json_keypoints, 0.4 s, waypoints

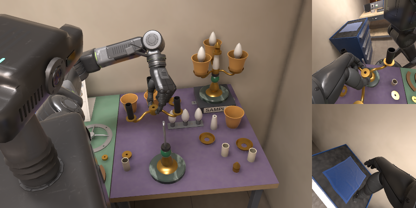R 338 -517 511, 0 0 -100, 100 0 0, 96, tips 15 -12 123, 21 106 124, 4 106 125, -13 107 122, -28 104 102. L 292 339 255, -36 -8 -93, -22 98 0, 15, tips 16 -26 124, 15 -67 125, 6 -45 63, -10 -42 56, -22 -42 51. Base. Camera 91 -308 811, 24 74 -62, 93 -37 -8
{"right": {"points": [337.8, -517.3, 631.0, 280.3, -517.3, 510.7, 396.3, -517.2, 511.2], "thumb": [14.9, -12.0, 123.1], "index": [21.1, 105.6, 124.2], "middle": [3.9, 106.3, 125.3], "ring": [-12.6, 106.7, 121.6], "little": [-28.2, 104.4, 102.2]}, "left": {"points": [335.7, 348.8, 366.4, 288.3, 356.1, 255.0, 295.8, 322.1, 255.1], "thumb": [15.7, -26.1, 124.0], "index": [14.8, -66.8, 124.9], "middle": [6.2, -44.9, 63.0], "ring": [-10.4, -42.3, 55.8], "little": [-22.1, -41.8, 50.7]}, "base": [0.0, 0.0, 0.000]}

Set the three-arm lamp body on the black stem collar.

{"right": {"points": [338.6, -518.4, 629.9, 281.1, -518.4, 509.6, 397.1, -518.3, 510.1]}, "left": {"points": [344.4, 285.8, 388.9, 298.3, 285.5, 277.6, 302.7, 265.8, 277.6], "thumb": [18.0, -47.7, 117.3], "index": [18.5, -46.1, 117.6], "middle": [6.2, -44.4, 63.2], "ring": [-10.7, -42.5, 55.7], "little": [-21.4, -40.9, 51.3]}, "base": [0.1, 0.0, 0.000]}
